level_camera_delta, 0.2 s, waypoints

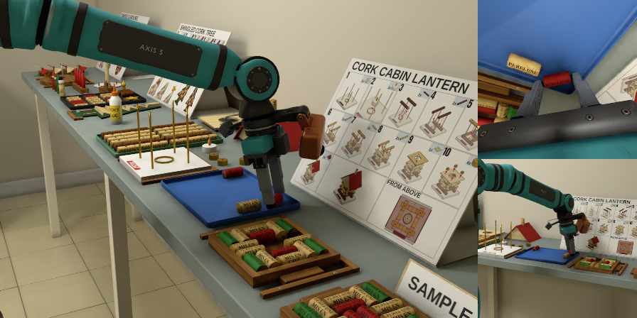R 67 398 1011, 19 98 -8, 39 0 92, 50. Camera 431, 0 31 95, 100 0 0

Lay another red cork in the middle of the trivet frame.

R500500501500500500490
